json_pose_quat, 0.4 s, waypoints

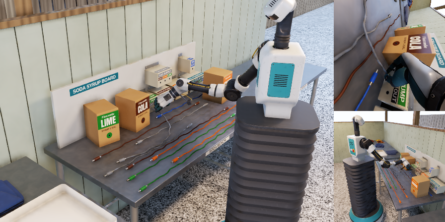R 606 -394 58, 55 -31 -77, 50 87 1, 0, tips 16 37 123, 17 55 124, 7 44 66, -10 40 58, -21 40 53. Base. Camera 210 1594 1053, 15 -88 -44, -98 -17 1
{"arm": {"position": [0.606, -0.394, 0.058], "rotation": [0.327, 0.244, 0.909, -0.085], "gripper": 0.000, "thumb": [0.016, 0.037, 0.123], "index": [0.017, 0.055, 0.124], "middle": [0.007, 0.044, 0.066], "ring": [-0.010, 0.040, 0.058], "little": [-0.021, 0.040, 0.053]}, "base": [0.000, 0.000, 0.000]}

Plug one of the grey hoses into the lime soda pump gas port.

{"arm": {"position": [0.608, -0.395, 0.061], "rotation": [0.327, 0.241, 0.910, -0.084], "thumb": [0.016, 0.046, 0.120], "index": [0.018, 0.045, 0.120], "middle": [0.007, 0.045, 0.063], "little": [-0.021, 0.042, 0.051]}}
